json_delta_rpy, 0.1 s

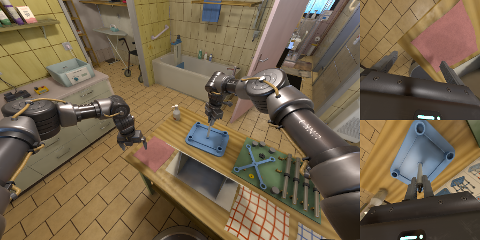R 680 -215 164, 1 0 -100, -95 -32 -1, 15. L 563 228 107, 0 0 -100, 0 -100 0, 110. Base. Camera 132 -4 740, 71 -3 -71, -5 -100 0

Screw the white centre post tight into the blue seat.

{"right": {"position": {"x": 0.1, "y": -1.0, "z": 0.0}, "rotation": {"roll": 0.0, "pitch": 0.1, "yaw": -11.0}, "grip": 0.13}}
